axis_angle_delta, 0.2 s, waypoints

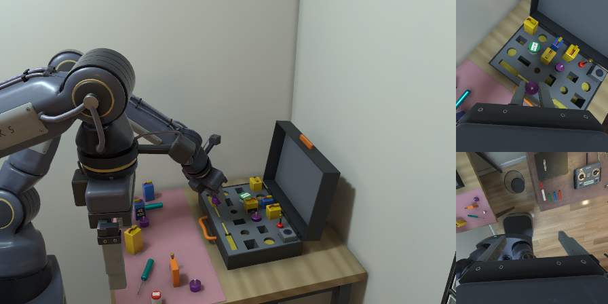R 366 -254 1255, 0 0 -100, 0 -100 0, 110. L 549 359 923, 37 33 -87, 67 -74 0, 26. Base. Camera 444 -771 1669, 10 87 -47, 99 -12 0

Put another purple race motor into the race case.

right position: 0.0 0.0 0.0
left position: 4.7 3.0 -0.1; rotation: -0.01 -0.07 -1.00 6.0; gripper: 1.8
